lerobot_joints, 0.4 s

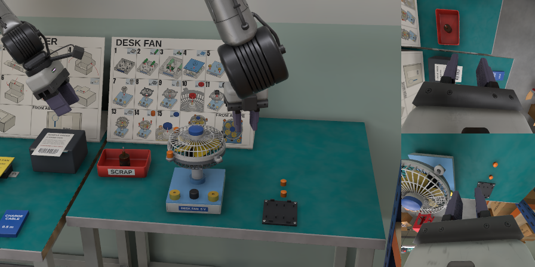R joints 5 35 -57 101 23 -75 -9, 274 -184 183, 0 -1 -100, 89 -45 0, 28. L joints -29 39 -79 113 -49 -53 53, -55 88 231, 35 -33 -88, -74 -68 -4, 40. Torso joints 730. Base. Camera -536 -1153 873, 50 71 -49, 81 -59 -3
{"right_j1.pos": 5.3, "right_j2.pos": 34.7, "right_j3.pos": -57.2, "right_j4.pos": 101.1, "right_j5.pos": 23.3, "right_j6.pos": -75.2, "right_j7.pos": -8.7, "right_grip.pos": 30, "left_j1.pos": -29.4, "left_j2.pos": 38.8, "left_j3.pos": -79.2, "left_j4.pos": 112.6, "left_j5.pos": -48.7, "left_j6.pos": -53.2, "left_j7.pos": 52.9, "left_grip.pos": 42, "t1.pos": 730.3, "forward.pos": 0.0, "left.pos": 0.0, "turn_left.pos": 0.0}

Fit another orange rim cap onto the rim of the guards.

{"right_j1.pos": 7.5, "right_j2.pos": 31.8, "right_j3.pos": -52.0, "right_j4.pos": 79.4, "right_j5.pos": 28.8, "right_j6.pos": -61.4, "right_j7.pos": -10.9, "right_grip.pos": 30, "left_j1.pos": -29.4, "left_j2.pos": 38.8, "left_j3.pos": -79.2, "left_j4.pos": 112.6, "left_j5.pos": -48.6, "left_j6.pos": -53.3, "left_j7.pos": 52.9, "left_grip.pos": 42, "t1.pos": 730.3, "forward.pos": -0.2, "left.pos": 0.1, "turn_left.pos": 0.0}
